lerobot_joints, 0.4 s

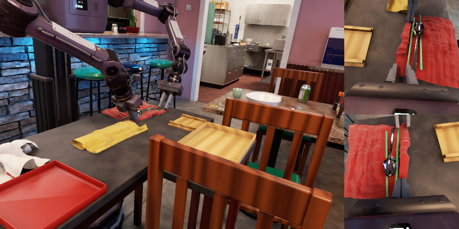R joints 62 34 -104 98 -34 -9 -129, 377 21 16, -1 53 -85, 100 1 0, 2. L joints 67 65 -110 98 -33 16 -150, 394 214 26, 0 -57 -82, -100 -1 0, 23. Torso joints 809. Base. Camera 987 -743 379, -47 82 -33, 85 52 8
{"right_j1.pos": 61.6, "right_j2.pos": 33.8, "right_j3.pos": -104.5, "right_j4.pos": 97.9, "right_j5.pos": -34.3, "right_j6.pos": -8.6, "right_j7.pos": -128.7, "right_grip.pos": 2, "left_j1.pos": 67.5, "left_j2.pos": 65.0, "left_j3.pos": -110.0, "left_j4.pos": 97.8, "left_j5.pos": -33.3, "left_j6.pos": 16.0, "left_j7.pos": -150.0, "left_grip.pos": 21, "t1.pos": 809.0, "forward.pos": 0.0, "left.pos": 0.0, "turn_left.pos": 0.0}

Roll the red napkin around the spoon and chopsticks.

{"right_j1.pos": 61.5, "right_j2.pos": 33.6, "right_j3.pos": -104.5, "right_j4.pos": 97.6, "right_j5.pos": -34.2, "right_j6.pos": -8.7, "right_j7.pos": -128.8, "right_grip.pos": 3, "left_j1.pos": 68.2, "left_j2.pos": 64.1, "left_j3.pos": -109.4, "left_j4.pos": 96.7, "left_j5.pos": -34.3, "left_j6.pos": 16.7, "left_j7.pos": -149.6, "left_grip.pos": 21, "t1.pos": 809.0, "forward.pos": -0.2, "left.pos": 0.0, "turn_left.pos": 0.0}
